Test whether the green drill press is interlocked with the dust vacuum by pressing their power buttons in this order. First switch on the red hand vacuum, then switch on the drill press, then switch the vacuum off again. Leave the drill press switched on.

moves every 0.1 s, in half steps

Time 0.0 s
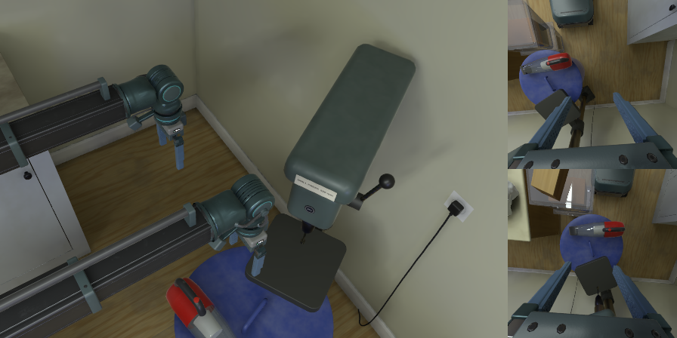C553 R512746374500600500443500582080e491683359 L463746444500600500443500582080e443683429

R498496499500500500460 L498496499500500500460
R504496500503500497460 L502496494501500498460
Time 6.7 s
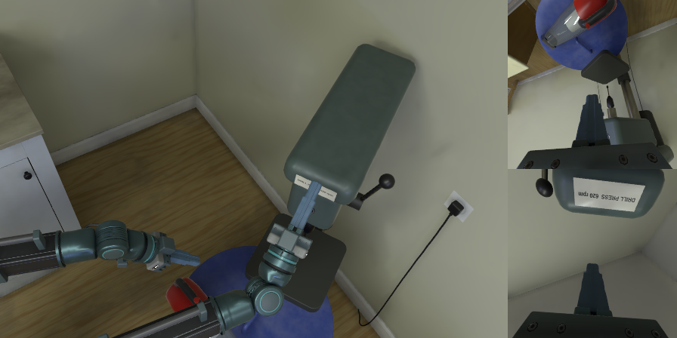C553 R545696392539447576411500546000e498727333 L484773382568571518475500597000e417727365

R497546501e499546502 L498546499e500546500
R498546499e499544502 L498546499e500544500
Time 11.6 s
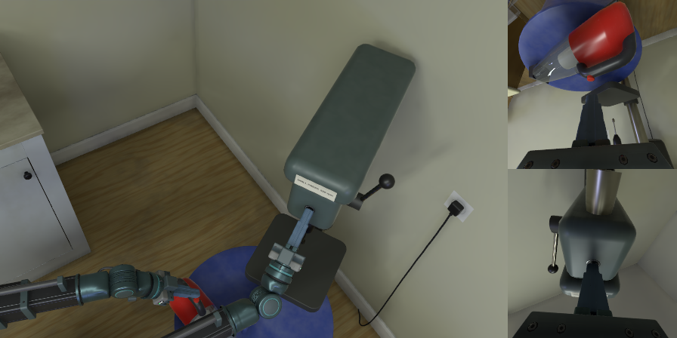C553 R552749410540451577411500546000e505780349 L484823382570569518476499597000e416780365

hold
hold
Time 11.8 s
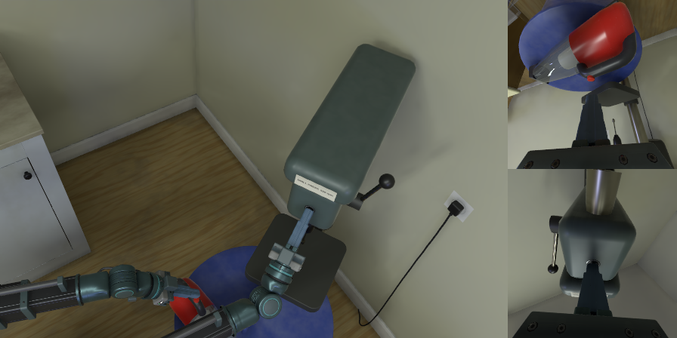C553 R552749410540451577411500546000e505780349 L484823382570569518476499597000e416780365

hold
hold
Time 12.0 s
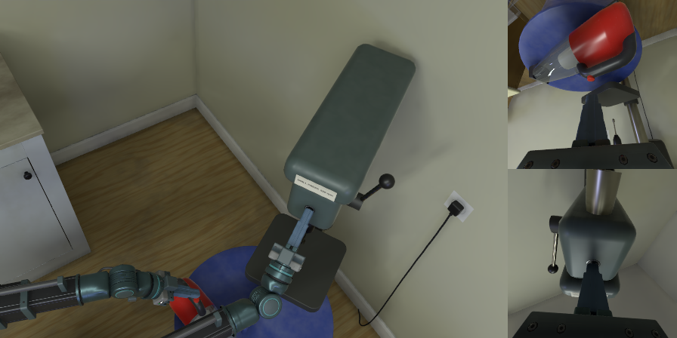C553 R552749410540451577411500546000e505780349 L484823382570569518476499597000e416780365

hold
L499498504
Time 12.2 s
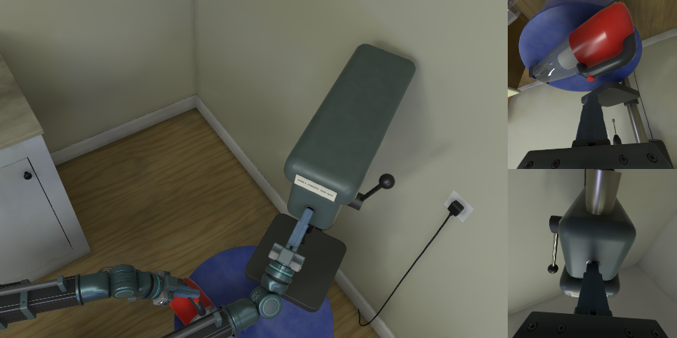C553 R552749410540451577411500546000e505780349 L484823382570569518476499597000e416780365

hold
hold
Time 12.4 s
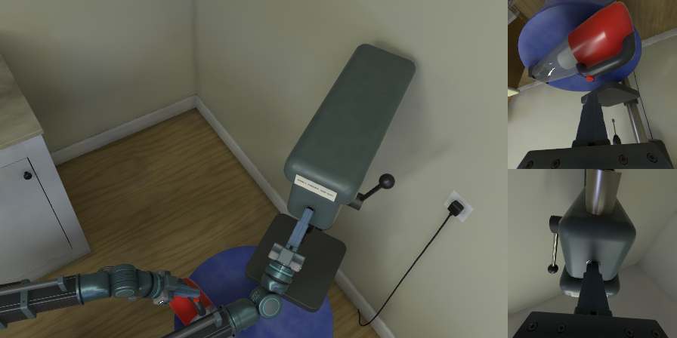C553 R552749410540451577411500546000e505780349 L484823383570569518476499597000e416780365

hold
hold
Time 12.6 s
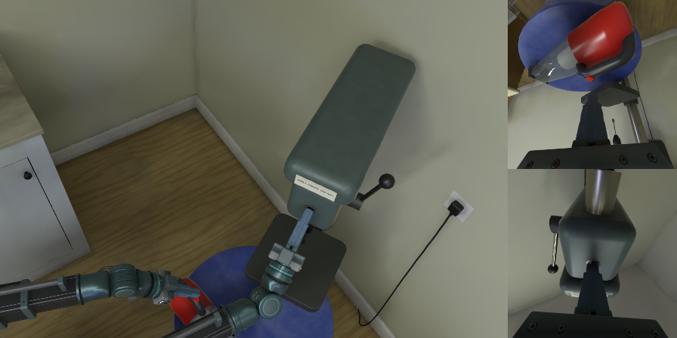C553 R552749410540451577411500546000e505780349 L484823383570569518476499597000e416780365

hold
R503496514
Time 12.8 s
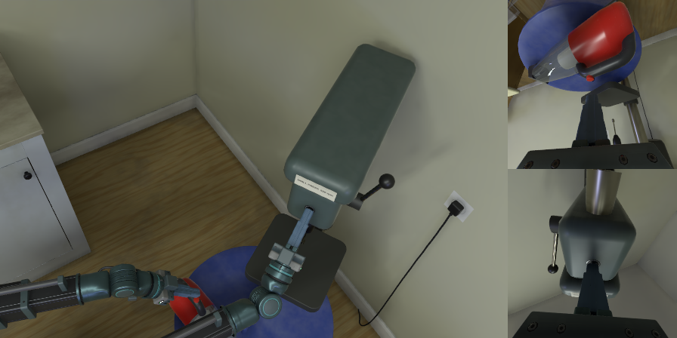C553 R552749410540451577411500546000e505780349 L484823383570569518476499597000e416780365

R504496512
R499496504 L499506502498500506500
